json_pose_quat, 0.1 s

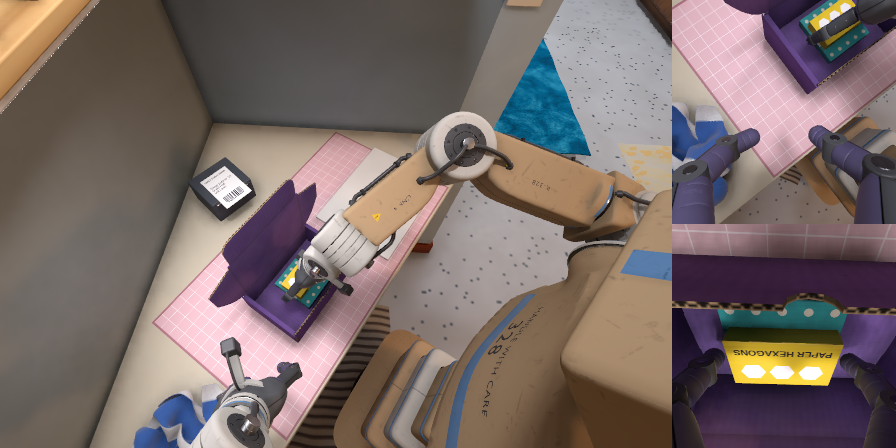R 474 -17 36, 34 0 -94, 0 100 0, 103, tips 0 -60 146, 0 59 147. L 381 185 168, 28 -28 -92, -57 -82 8, 42, tips 0 30 146, 0 -29 146. Base. Camera 256 164 730, 29 -42 -86, -82 -57 0
{"right": {"position": [0.474, -0.017, 0.036], "rotation": [0.174, 0.002, 0.985, -0.001], "gripper": 0.103, "thumb": [0.000, -0.060, 0.146], "index": [0.000, 0.059, 0.147]}, "left": {"position": [0.381, 0.185, 0.168], "rotation": [0.094, 0.938, -0.285, 0.176], "gripper": 0.042, "thumb": [0.000, 0.030, 0.146], "index": [0.000, -0.029, 0.146]}, "base": [0.000, 0.000, 0.000]}

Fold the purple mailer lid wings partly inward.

{"right": {"position": [0.472, -0.017, 0.054], "gripper": 0.102}, "left": {"position": [0.392, 0.178, 0.173], "gripper": 0.043, "index": [0.000, -0.030, 0.146]}}
